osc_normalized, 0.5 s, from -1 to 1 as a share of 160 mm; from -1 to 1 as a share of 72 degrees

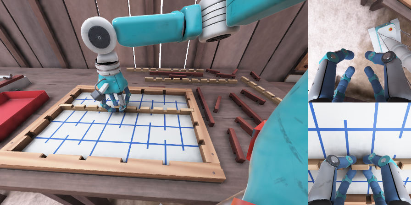R 441 -174 29, 1 0 -100, 100 -2 1, 22, tips 0 -17 122, 18 0 123, 0 18 123, -18 0 123. L 389 303 226, -1 0 -100, 41 -91 0, 31, tips 0 22 123, 22 0 123, 0 -22 123, -22 0 123. Base. Head -43 38. Camera 140 -59 279, 58 -54 -61, -68 -73 0

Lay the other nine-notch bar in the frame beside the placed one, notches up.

[0.002, -0.003, 0.118, 0.000, 0.000, 0.000, 0.58, 0.000, -0.018, 0.000, 0.017, 0.000, 0.000, 0.000, 0.016, 0.000, -0.016, 0.000, 0.000, 0.000, 0.000, 0.000, 0.000, 0.000, 0.000, 0.50, 0.000, 0.000, 0.000, 0.000, 0.000, 0.000, 0.000, 0.000, 0.000, 0.000, 0.000, 0.000, 0.000, 0.000, 0.000, 0.000, 0.000]
